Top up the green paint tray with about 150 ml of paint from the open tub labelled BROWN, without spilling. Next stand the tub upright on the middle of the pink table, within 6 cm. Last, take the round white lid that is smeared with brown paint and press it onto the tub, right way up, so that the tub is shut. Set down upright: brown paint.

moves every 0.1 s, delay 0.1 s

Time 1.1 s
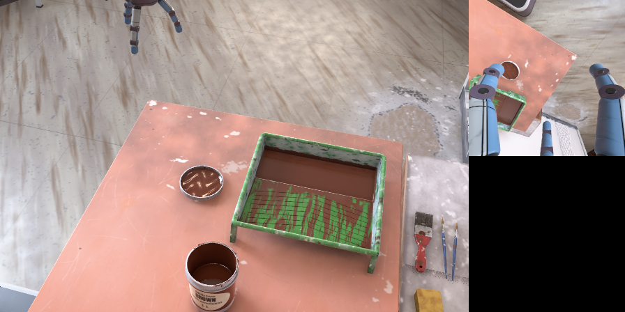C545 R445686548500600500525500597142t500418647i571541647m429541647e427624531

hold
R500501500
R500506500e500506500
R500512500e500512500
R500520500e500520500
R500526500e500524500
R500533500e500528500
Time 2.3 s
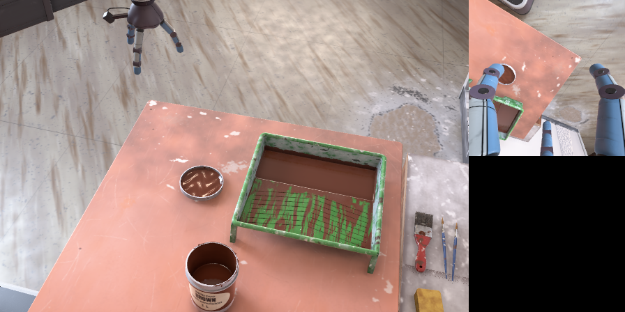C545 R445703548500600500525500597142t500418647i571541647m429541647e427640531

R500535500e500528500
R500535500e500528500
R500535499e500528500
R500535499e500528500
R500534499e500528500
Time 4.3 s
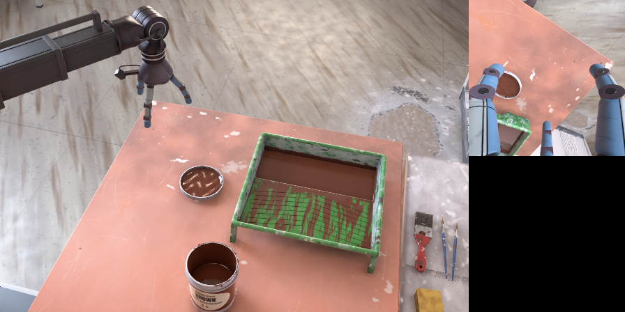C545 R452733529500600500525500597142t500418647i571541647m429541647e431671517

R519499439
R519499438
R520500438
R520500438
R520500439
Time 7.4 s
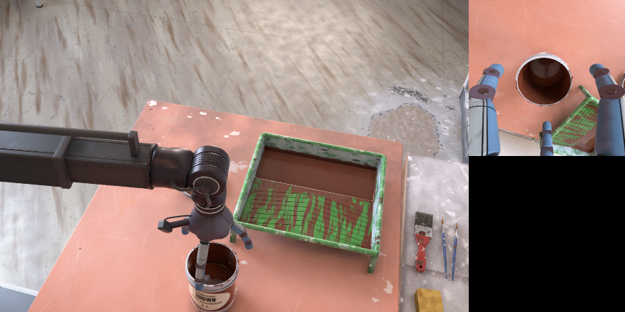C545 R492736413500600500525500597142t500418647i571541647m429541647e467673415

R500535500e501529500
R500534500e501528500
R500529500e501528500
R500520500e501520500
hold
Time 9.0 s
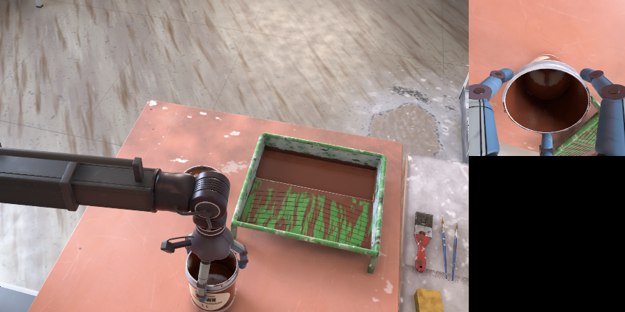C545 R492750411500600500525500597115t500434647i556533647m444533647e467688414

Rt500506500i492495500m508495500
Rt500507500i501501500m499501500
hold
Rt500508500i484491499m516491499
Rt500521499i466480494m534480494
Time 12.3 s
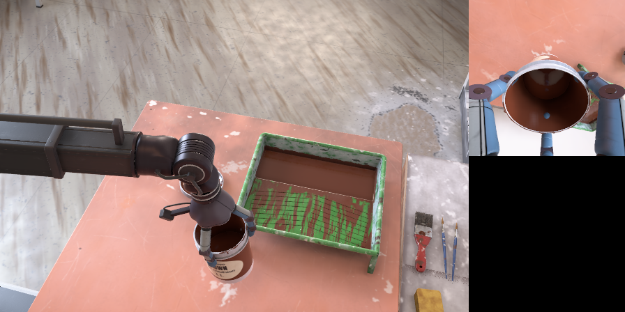C545 R499729420523597503535489593099t500441647i550528647m451528647e460669420

R543492551501508488500
R543491551501508488500
R543491551500508488500
R543491551500507489500
R543490551500507489500
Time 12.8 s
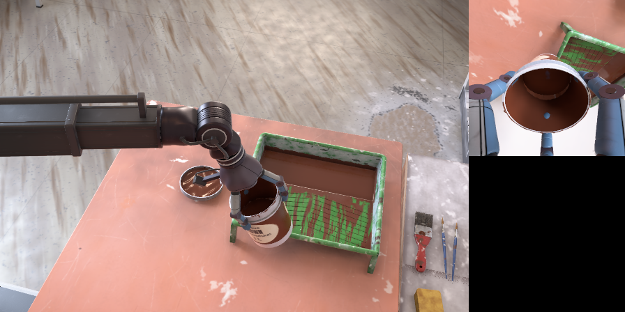C545 R518726442540592501543480588099t500441647i550528647m451528647e469669440

R543489551500507490500
R542489551500507489500
R542488551500507490500
R542488551499506489500
R543487551499506489500m541475488
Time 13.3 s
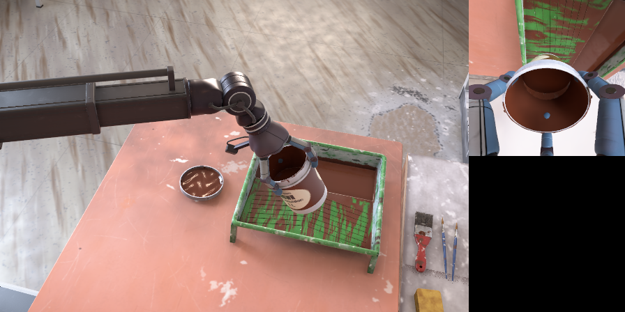C545 R537722464552585496549474583099t500441647i550528647m451528647e480669462

R543486551498506489500
R543485551498507488500
R542483551498507488500
R541482551498506487500
R541480549497506486500
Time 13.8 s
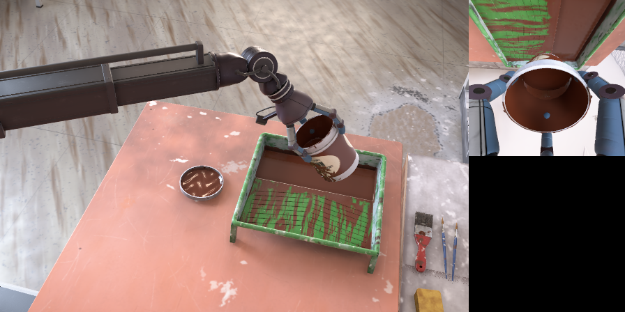C545 R555716486564576488553468579099t500441647i550528647m451528647e492669486

R539478547497505486500
R530478537497504486500
R519480524497502488500m540474488
R508486510498501492500
hold
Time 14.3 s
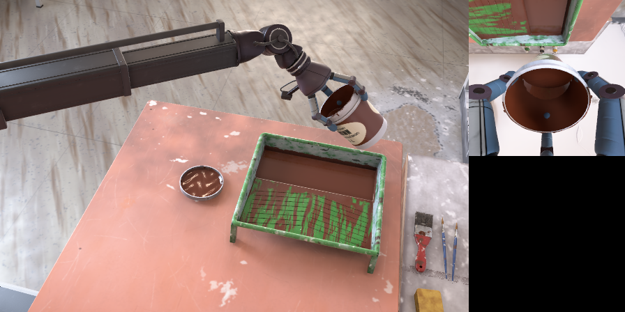C545 R570708504575563481552461576099t500441647i550528647m451528647e501669506

R499496500
hold
hold
hold
R499498500500500498500
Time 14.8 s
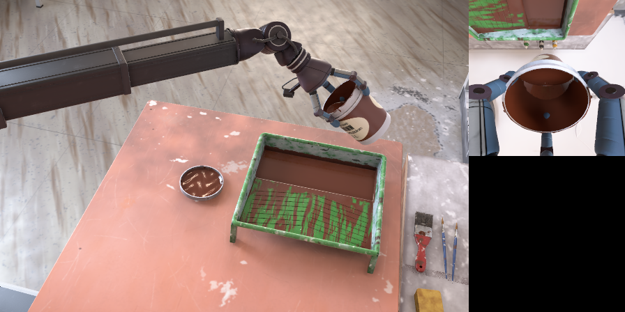C545 R571706505577560480551460576099t500441647i550528647m451528647e500669507

hold
hold
hold
hold
hold
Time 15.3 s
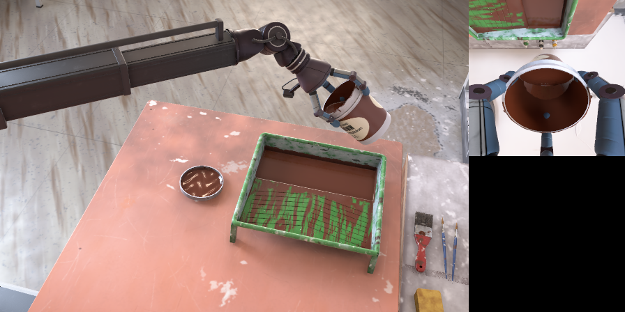C545 R571707505578560480550460576099t500441647i550528647m451528647e500670507

R499502500e500504501
R499508500e500511501
R499517500e500519500
R499526500e501524500
R499532500e502528500
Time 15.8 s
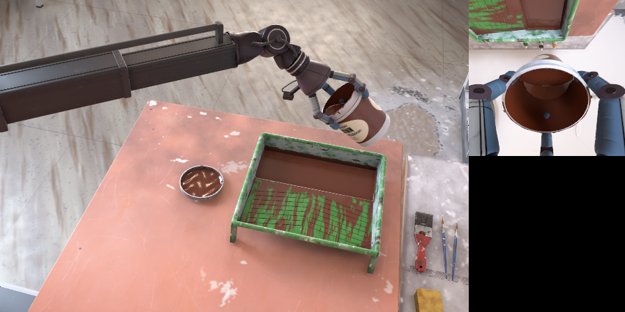C545 R571710505578560480551460576099t500441647i550528647m451528647e500675507

R500533500e502529500
R500532500e502528500
R499531500e501528500
R499530500e499528500
R499529500e499528500
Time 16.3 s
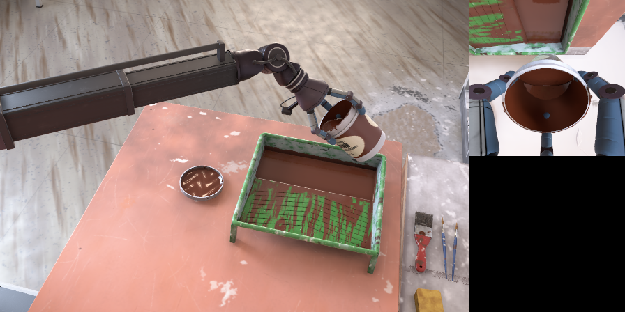C545 R571723505577561480551460576099t500441647i550528647m451528647e501685507

R499528500m540473488e499528500
R499529500e499528500
R499526500e498528500
R499521500e497526501
R499512500e498517500
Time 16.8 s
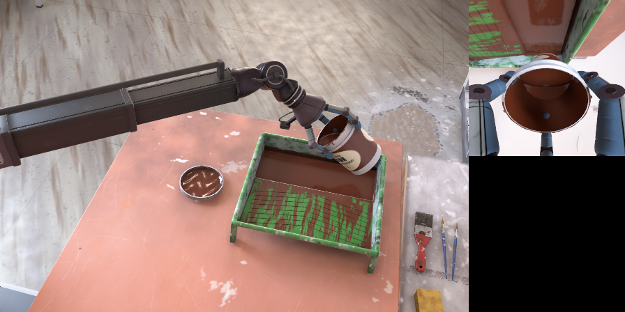C545 R571735505577561480551460576099t500441647i550528647m451528647e501697507

hold
hold
hold
hold
hold
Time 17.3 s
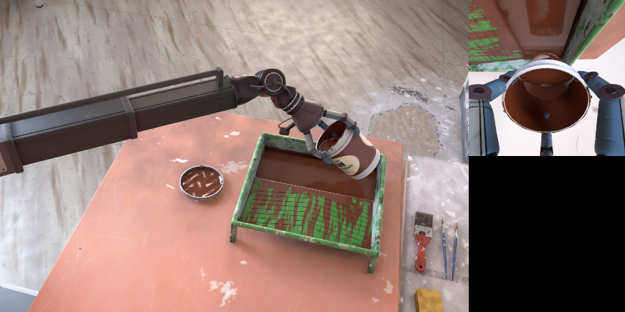C545 R571738505578560480550460576099t500441647i550528647m451528647e500702507

R498491500498500495500
R497484500497500491500
R495478501496500488500
R495476501496500487500
R495476501496500487500
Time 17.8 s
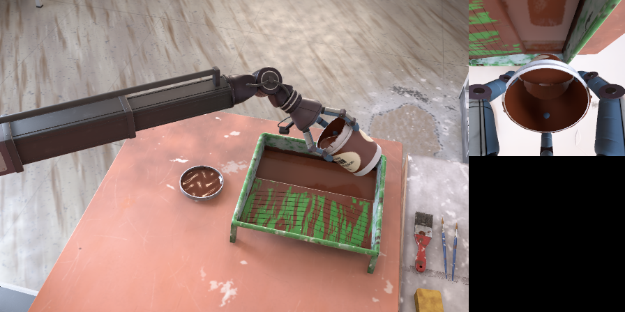C545 R570734505583552479547458577099t500441647i550528647m451528647e496702508

R495475501497500487500
R495475501497500487500
R495475501497500487500t500534495i453474484m546475484
R496481501t500537493
R497489500498500494500
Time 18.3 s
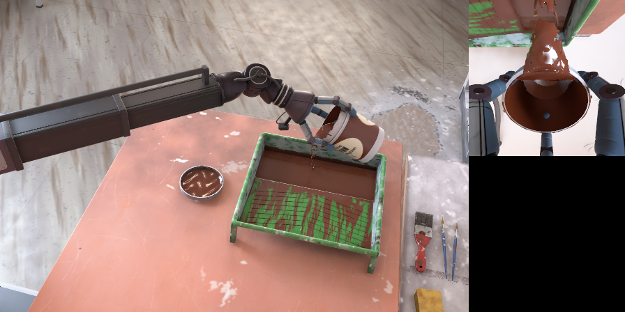C545 R569725505590538477540454579099t500441647i550528647m451528647e491702509

hold
hold
hold
hold
hold
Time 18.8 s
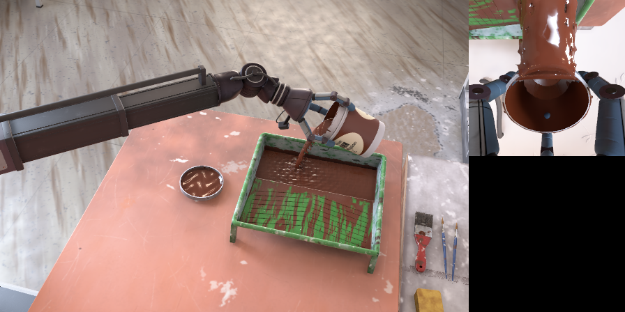C545 R569723505591533476538453580099t500441646i550528647m451529647e490702509

hold
hold
hold
Rt500535495i454474485m544474485
hold
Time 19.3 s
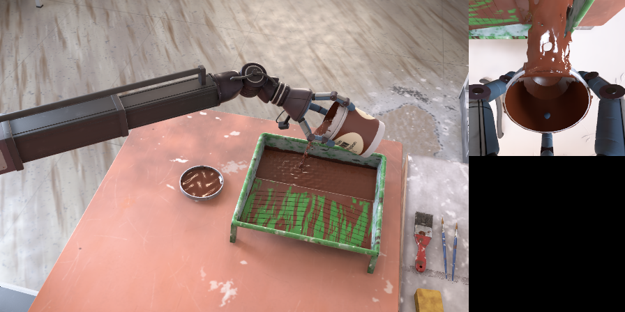C545 R569723505591533476538453580099t500442646i550528647m451529647e490702509

hold
hold
hold
hold
hold
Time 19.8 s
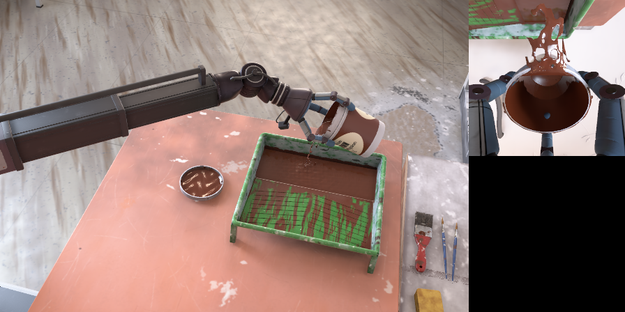C545 R569723505591533476538453580099t500442646i550528647m451529647e490702509

hold
hold
hold
hold
hold
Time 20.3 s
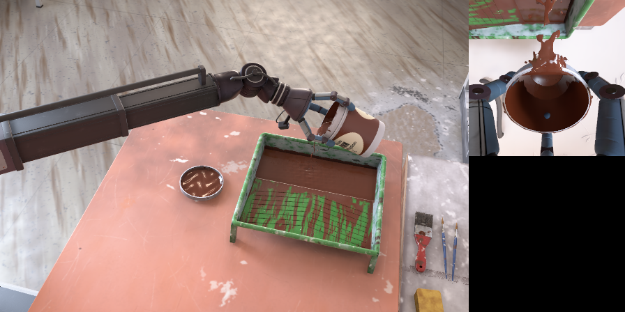C545 R569723505591533476538453580099t500442646i550528647m451529647e490702509

hold
R500499500500500500500
R502508499502500505500
R504518499503500510500
R505526498504500514500
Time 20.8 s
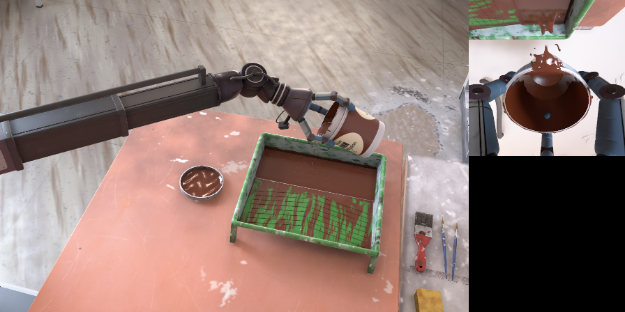C545 R569724505590536477539453579099t500442646i550528647m451529647e491702509

R505529498504500515500
R505529498504500515500
R505527498504500515500
R503518499503500510500
hold
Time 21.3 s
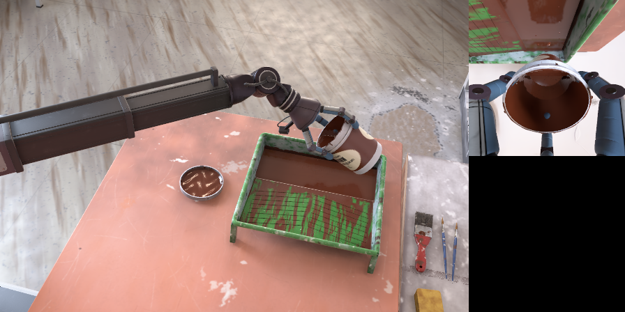C545 R571736505581555479548458577099t500442646i550529647m451529647e498702508

R499501500
hold
R499499500500500500500
hold
R499496500e500496500
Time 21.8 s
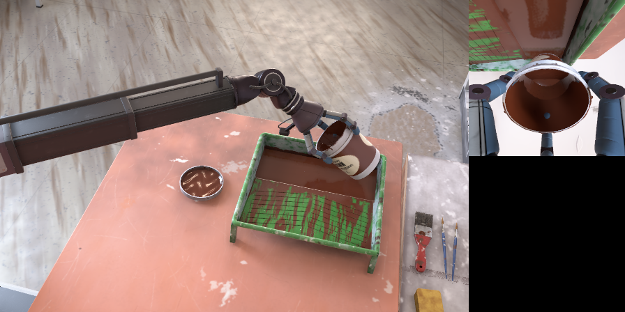C545 R571739505578559480550460576099t500442646i550529647m451529647e500702507

R500491500e500491500
R500483500e500483500
R500474500e499478500
R499467500m545475485e497473500
R499464500e497471500
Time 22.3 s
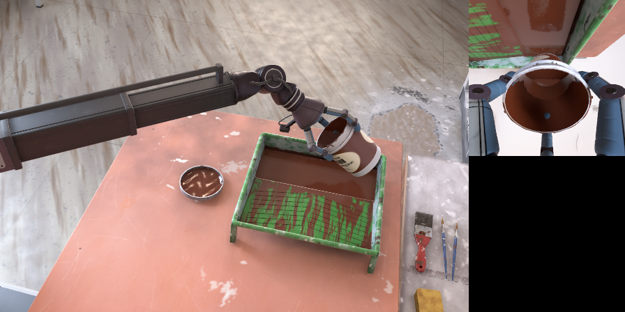C545 R571735505578559480550460576099t500442646i550529647m451529647e500698507

R499464500e497471500
R500465500e498472500
R500468500e499472500
R499468500e499472500
R499468500e499472500
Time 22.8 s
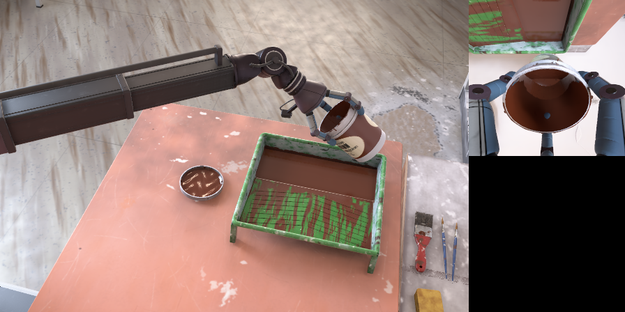C545 R571721505579558480550459577099t500442646i550529647m451529647e500685507

R499467500e498472500
R499467500e499472500
R500471500e500472499
R500478500e502476499
R500487500e502485499
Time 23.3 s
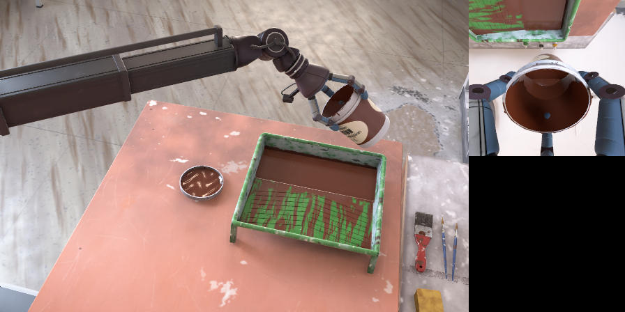C545 R571709505579558480550459577099t500442646i550529647m451529647e500673508

Re501494499
R499498500
hold
hold
hold
